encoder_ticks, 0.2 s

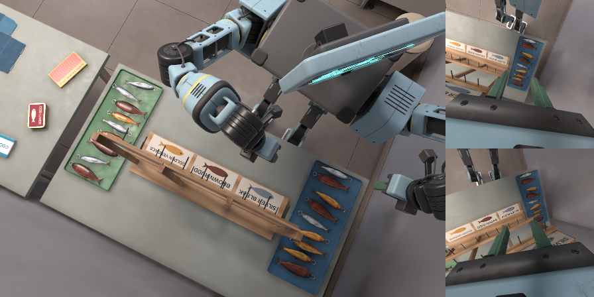R joints 139 14 -69 83 -57 98 -102, 404 27 533, -11 35 -93, -6 93 36, 46. L joints 28 133 32 100 -30 108 -134, 308 331 576, -6 -13 -99, -22 97 -11, 48. Torso joints 430. Base. Camera 600 25 1447, -15 -11 -98, -59 81 0
3626,2202,1267,2990,1404,3168,891,46,2362,3557,2412,3186,1709,3274,522,48,430,0,0,2048

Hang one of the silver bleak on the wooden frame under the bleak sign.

3503,2307,1306,3086,1415,3021,851,35,2346,3518,2348,3211,1723,3208,622,48,429,0,0,2048
